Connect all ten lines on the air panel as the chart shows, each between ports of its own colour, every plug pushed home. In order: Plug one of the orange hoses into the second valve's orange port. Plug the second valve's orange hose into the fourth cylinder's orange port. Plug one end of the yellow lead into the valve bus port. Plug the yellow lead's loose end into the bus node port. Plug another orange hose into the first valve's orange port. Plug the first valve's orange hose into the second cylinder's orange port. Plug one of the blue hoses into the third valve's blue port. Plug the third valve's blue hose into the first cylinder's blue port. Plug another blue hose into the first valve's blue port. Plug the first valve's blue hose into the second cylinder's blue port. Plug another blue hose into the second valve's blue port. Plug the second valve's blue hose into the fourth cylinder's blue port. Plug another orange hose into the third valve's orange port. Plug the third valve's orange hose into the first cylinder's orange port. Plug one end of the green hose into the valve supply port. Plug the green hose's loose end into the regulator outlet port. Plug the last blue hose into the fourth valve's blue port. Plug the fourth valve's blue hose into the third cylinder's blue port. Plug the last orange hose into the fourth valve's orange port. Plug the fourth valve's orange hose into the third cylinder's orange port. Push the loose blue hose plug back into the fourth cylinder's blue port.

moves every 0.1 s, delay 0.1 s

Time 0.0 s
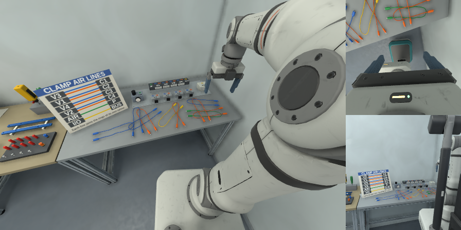C550 R553584358500600499600500504110e537513268

hold
R500497500
R500491500e500492500
R500484500e500483500
R500477500e500478500
R500474500e500478499
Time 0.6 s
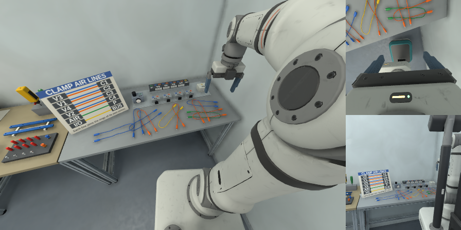C550 R553584358500600499600500504110e537514267

R500475500e500479499
R500479500e500479500
R500479500e500479500
R500479500e500479500
R500479500e500479500
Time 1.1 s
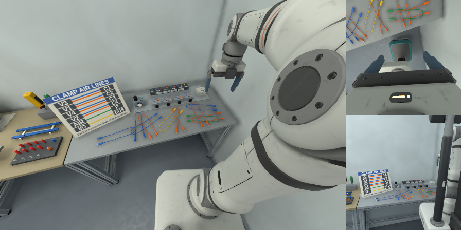C550 R553582358500600499600500504110e537514267

R500484500e500479501
R500491500e500484501
hold
hold
hold
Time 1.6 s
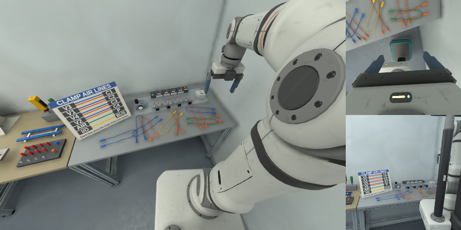C550 R553584358500600499600500504110e537513268

hold
hold
B505500507
B515500521
B526501541
R498501503 B533501556
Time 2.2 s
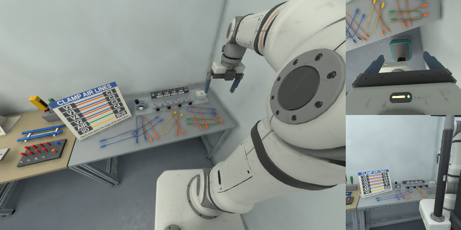C549 R553584359500600500600500504110e536513268

B535501563
R500500499 B529502560
B519502547
hold
hold
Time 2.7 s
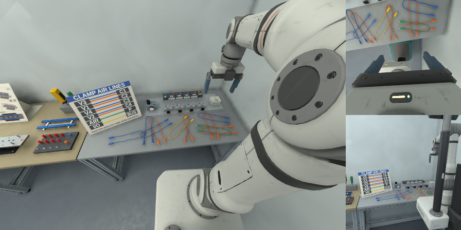C550 R553584358500600499600500504110e537513268

R501498498
hold
hold
hold
R500500499
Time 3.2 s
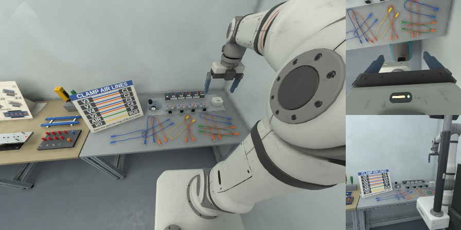C550 R553584358500600499600500504110e537513267

hold
hold
hold
R497515500497499500460 B500500500
R493532501494498500460
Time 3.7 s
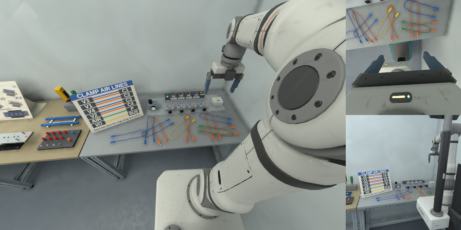C550 R553585359500600499600500504110e537513268

R491545503492496499460
R490550502491496499460
R489553501491496499460
R489554502491496499460
R489553502491496499460
